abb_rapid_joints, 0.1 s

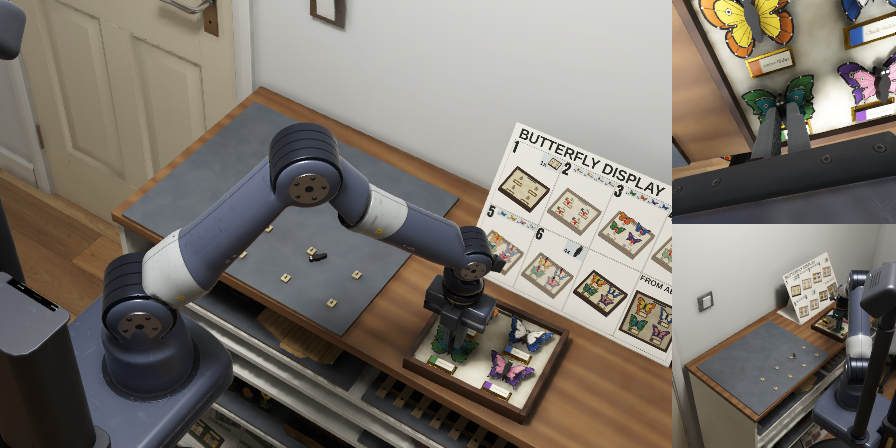R joints 49 50 74 1 55 -53, 404 -395 55, 1 0 -100, 6 -100 0, 10. Torso joints 527. Base. Camera -619 -777 1443, 59 37 -72, 55 -83 3
MoveAbsJ [49.2,49.5,74.3,0.6,55.4,-53.2], vmax, fine, tool0;
g_MoveTo 9.7;
Set_torso [526.6];
Set_base [0.0,0.0,0.0];

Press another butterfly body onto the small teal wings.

MoveAbsJ [49.2,49.7,74.4,0.6,55.2,-53.2], vmax, fine, tool0;
g_MoveTo 0.0;
